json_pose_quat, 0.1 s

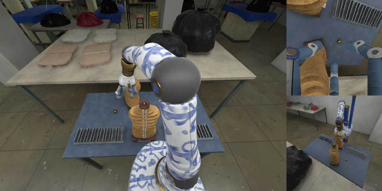R 466 197 319, -6 21 -98, 36 92 18, 56, tips 0 -36 147, 31 18 147, -31 18 147. Base. Head -7 49. Camera 18 142 808, 66 -8 -75, -12 -99 0
{"arm": {"position": [0.466, 0.197, 0.319], "rotation": [0.047, -0.181, -0.977, -0.099], "gripper": 0.056, "thumb": [0.000, -0.036, 0.147], "index": [0.031, 0.018, 0.147], "middle": [-0.031, 0.018, 0.147]}, "base": [0.000, 0.000, 0.000], "head": [-0.121, 0.849]}

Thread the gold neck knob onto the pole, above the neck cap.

{"arm": {"position": [0.485, 0.234, 0.270], "rotation": [0.044, -0.096, -0.990, -0.088], "thumb": [0.000, -0.035, 0.147], "index": [0.030, 0.018, 0.146], "middle": [-0.032, 0.018, 0.147]}, "base": [0.000, 0.000, -0.001], "head": [-0.119, 0.850]}
